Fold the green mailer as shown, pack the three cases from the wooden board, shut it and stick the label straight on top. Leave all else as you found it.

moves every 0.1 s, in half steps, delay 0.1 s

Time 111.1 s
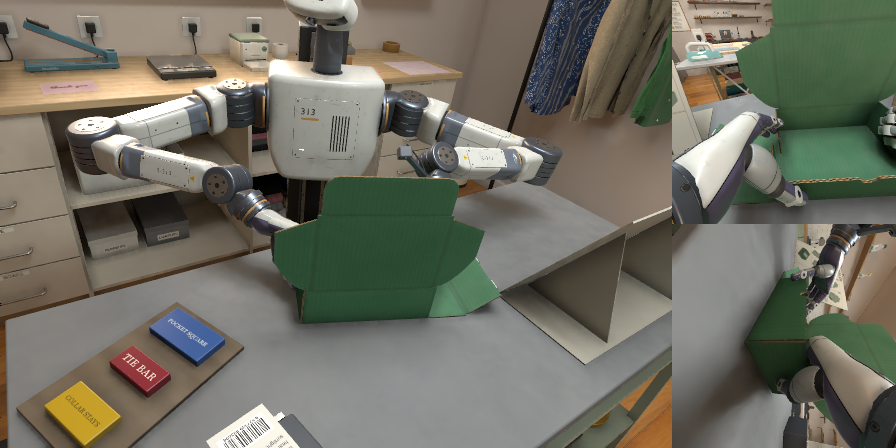C532 R494630404520570431598487515004t515543623i521560624m504563624r488565621l473567609e386599463 L546625422452581465458514590096t515512623i525389622m504393625r488392621l472395601e632601499

Li478496493
R502504497 Li478496493
Li478496493
Li478496493
Li478496493
Li478496493
Li478496493
Li478496493
Li478495493
Lt502497500i478495493
Li478495493
Li478495493
Rt505529484m500494498r500496499l500495499 Li478495493
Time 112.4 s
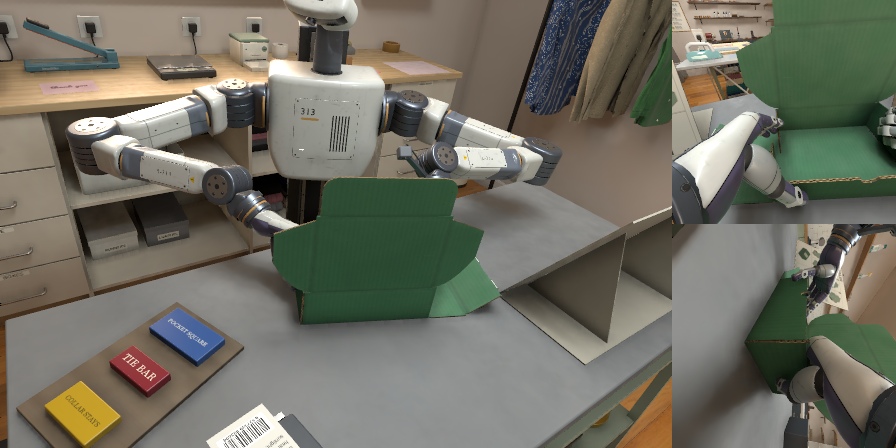C532 R494630404520570431598487515004t515543623i521560624m504563624r488565621l472567609e386599463 L546625422453581465458514590096t516511622i525389622m504392625r488392621l472395601e632601499

R502506497 Lt501498501i478496493
R502510497 Lt500501500i487501499m505507501r500504500l500503502
R502516497 Lt500498501i494506502m501504501r500506500l500505503
R502518497l501495499 Lt500494502i496509504m501504501
R502522497t506529484 Lm500503501
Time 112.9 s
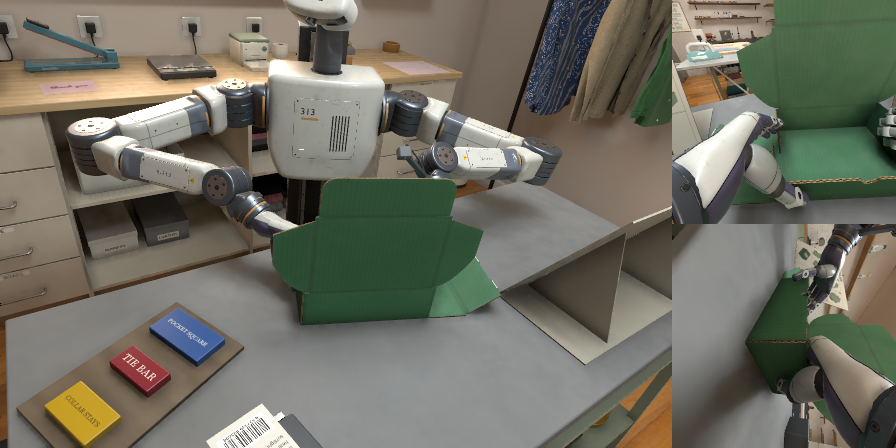C532 R494631404520569431598487515004t514543623i521560624m504563624r487565621l472566609e386599463 L546625422453581465458514589096t516512622i524390623m504393625r488396621l472397603e632601499

R502528497 Lr500501500
R502532497 Lt499493502i497505501m501510501r500504500l500503502
R501538496t506531483i500487495m501493497r501497499l501498500 Li498506501r500507500l500505503
R501542496 Lt499495502i498504501m502509501
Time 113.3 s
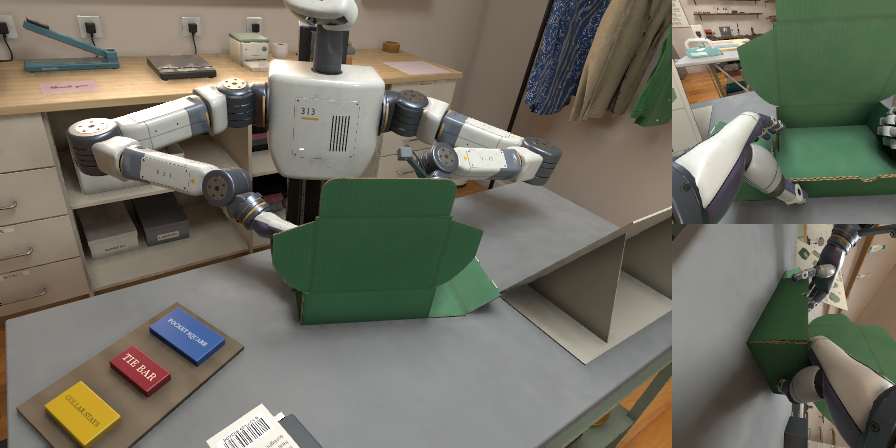C532 R494631404520569430598486515004t513542623i520560624m504562624r487565621l471566609e386600463 L546626423452581466457512590096t516509624i523400626m502393625r488401621l472401605e632601499

R501546496 Lt499497502i498501500
R501550496 Lm502505501
R499554494 Lt500498501
R500558493 Li498499499
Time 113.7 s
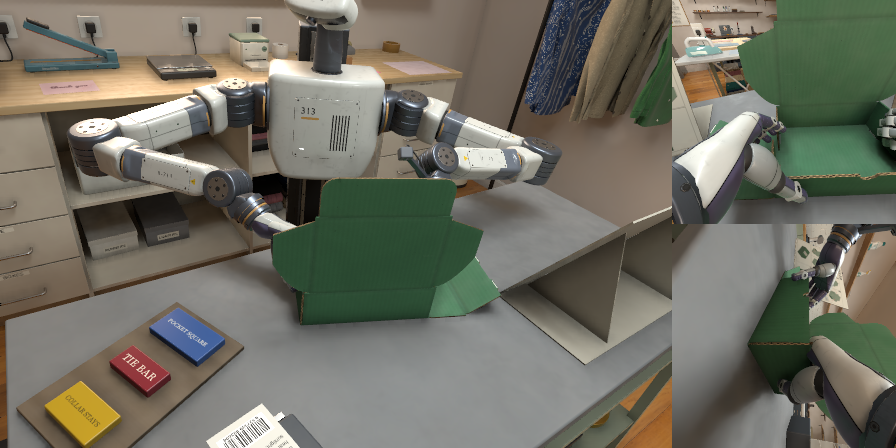C532 R494632404520570431598486514003t510543622i521560624m504562624r488565621l471567609e386601463 L546626423452581466457511589095t515508624i523402626m502395625r488405621l472404607e632601499

R500562493 Lt500499500
R499564492
R499564492 Lt499499500
hold
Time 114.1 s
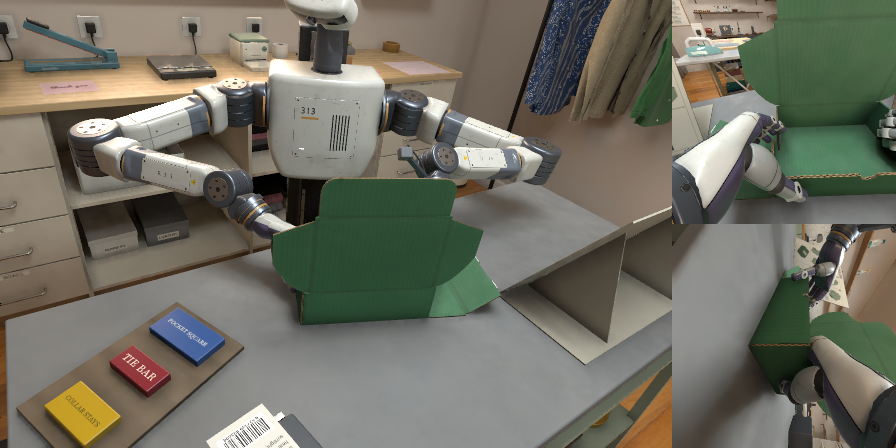C532 R494632404520571432598485513003t508543622i521559623m504562624r488565621l472567609e386601463 L546626423452581466457512589094t516508624i523403626m502395625r488405621l472404607e632601499

hold
R499552492t508522490i500491497m500496499r500498500l501498500
R499542492t503507498i500497499m500499500r500499500l500499500
R500530493t500499500i500501500m500501500r500501500l500501500
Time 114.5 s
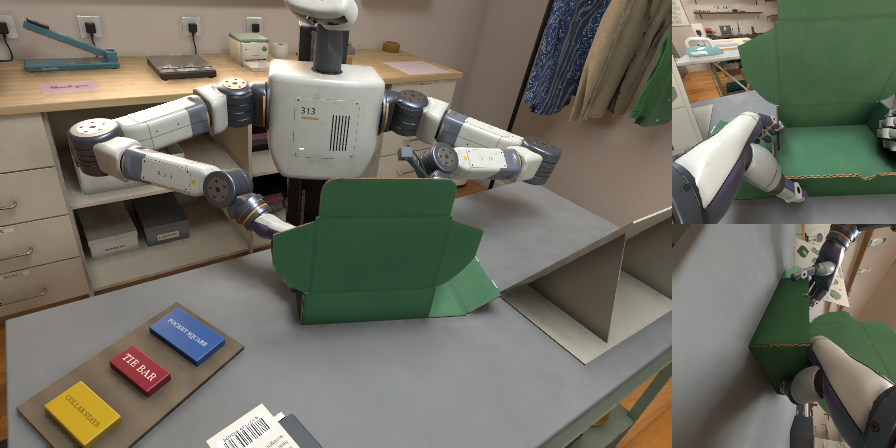C532 R494632405519572433598485513003t508542622i521559624m504562624r488565621l472567609e386600463 L546626423452581466457512589094t515508624i523403626m502395625r488405621l472404607e632601499

R499520494t501497500i500504500m500503500r500504500l500504500
R499508494t501496500i500505500m500505500r500506500
R498498496i500504500r500503500
R498488496i499500500m500499500r500498500l500499500 Lt500499501
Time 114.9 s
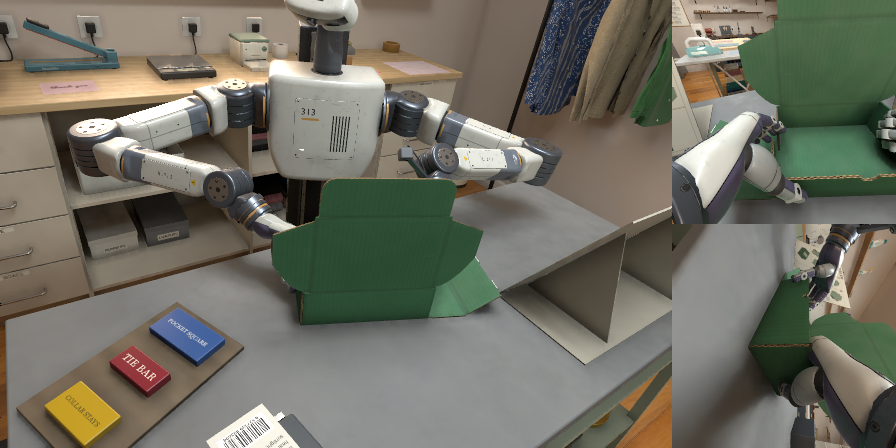C532 R494632405520572433598486514012t508538623i521563624m504566624r488569621l472571609e386600463 L546626423452581466457512589094t515509624i523404626m502396625r488405621l472404607e632601499

R497482498i500496500r500495500l500499500
R498486499i500494500e496488502 Lm502504500
R498494499i500494499
R500500497i500494499
